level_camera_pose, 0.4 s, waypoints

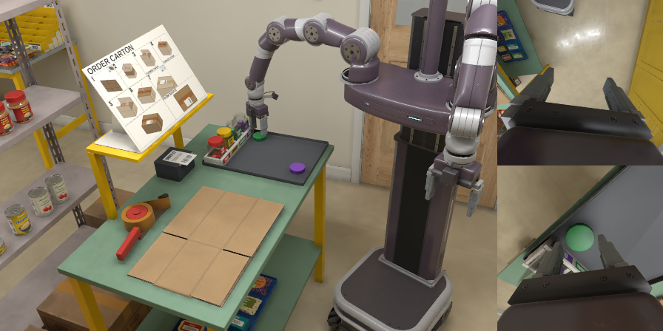R -36 1028 1812, 1 100 -1, 60 -1 -80, 65. L 440 776 939, 0 100 0, 72 0 -70, 94. Base. Camera 1080, -4 56 83, 100 8 0
R491757703501600499560499420065 L610694485500600500572500430094 B500500500

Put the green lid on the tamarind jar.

R491765703501600499560499420031
